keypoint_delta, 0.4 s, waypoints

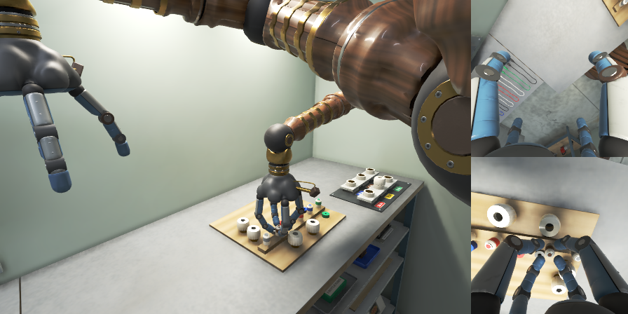R 113 443 672, 0 100 0, -99 0 -12, 34, tips 0 -27 179, 27 0 179, 0 26 179, -27 0 179. L -303 110 377, 0 100 0, 76 0 65, 195, tips 0 110 179, 110 0 179, 0 -110 179, -110 0 179. Base. Camera 501, -2 30 95, 100 5 0

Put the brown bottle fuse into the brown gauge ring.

R500502500492499499507499501t500506499i495500500m500495500r505500500 L500500500500500500500500500 B500500500
